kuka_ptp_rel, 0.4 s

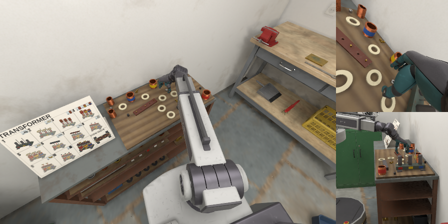R joints 12 83 103 29 -58 -55, 702 -51 97, 1 -1 -100, 84 54 0, 62, tips 15 10 122, 21 86 123, 4 88 123, -12 90 120, -28 92 103. Torso joints 689. Base. Camera 22 148 837, 54 -18 -82, -32 -95 0

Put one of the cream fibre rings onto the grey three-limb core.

PTP_REL {A1 -1.56, A2 -3.52, A3 -5.5, A4 0.15, A5 4.18, A6 0.08}
GRIP(67.0)
SET_thumb({thumb_x 0.0, thumb_y -3.8, thumb_z 0.1})
SET_index({index_x 0.4, index_y 1.7, index_z 0.3})
SET_middle({middle_x 0.0, middle_y 1.4, middle_z 0.0})
SET_little({little_x 0.5, little_y -2.6, little_z 1.0})
